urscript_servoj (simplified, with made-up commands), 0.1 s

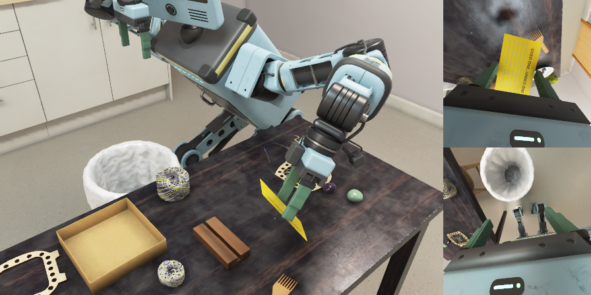R joints 166 -3 -69 72 -61 115 -92, 428 62 258, 0 0 -100, 0 -100 0, 110. L joints 72 121 -32 85 131 -67 112, 447 667 130, 50 -6 -86, 62 72 31, 76. Torso joints 141. Camera 891 1022 644, -51 -64 -57, -78 62 0
right: servoj([2.9021, -0.0473, -1.2093, 1.2595, -1.0615, 2.0108, -1.6089])
right: rq_move(0)
left: servoj([1.2580, 2.1074, -0.5623, 1.4756, 2.2856, -1.1615, 1.9569])
left: rq_move(79)
set_torso([0.141])

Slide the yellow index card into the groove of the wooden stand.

left: servoj([1.3028, 2.1030, -0.5866, 1.5183, 2.3296, -1.0720, 2.0805])
left: rq_move(81)
